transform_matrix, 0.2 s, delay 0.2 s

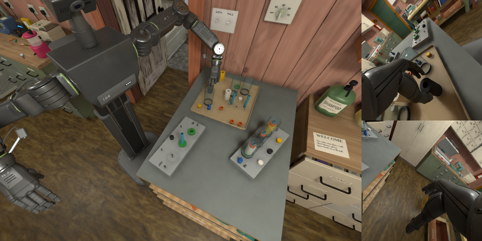R 323 -382 1174, 0 0 -100, 100 0 0, 81, tips 13 -10 103, 18 89 104, 3 90 105, -11 90 102, -24 88 86. L 294 501 937, 0 0 -100, -50 87 0, 47, tips 13 -10 104, 20 -70 105, 5 -69 105, -8 -33 55, -18 -33 50. Base. Camera 697 -198 1651, -41 41 -81, 75 67 -4
right matrix: 0.000 1.000 -0.002 0.323 1.000 0.000 0.000 -0.382 0.000 -0.002 -1.000 1.174; gripper: 0.081; thumb: 0.013 -0.010 0.103; index: 0.018 0.089 0.104; middle: 0.003 0.090 0.105; ring: -0.011 0.090 0.102; little: -0.024 0.088 0.086
left matrix: -0.865 -0.502 -0.001 0.294 -0.502 0.865 -0.001 0.501 0.001 0.000 -1.000 0.937; gripper: 0.047; thumb: 0.013 -0.010 0.104; index: 0.020 -0.070 0.105; middle: 0.005 -0.069 0.105; ring: -0.008 -0.033 0.055; little: -0.018 -0.033 0.050
base: 0.000 0.000 0.000

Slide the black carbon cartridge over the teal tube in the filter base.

left matrix: -0.865 -0.502 0.000 0.294 -0.502 0.865 0.000 0.502 0.001 0.000 -1.000 0.919; gripper: 0.034; thumb: 0.013 -0.016 0.104; index: 0.020 -0.062 0.105; middle: 0.005 -0.063 0.105; little: -0.018 -0.033 0.049
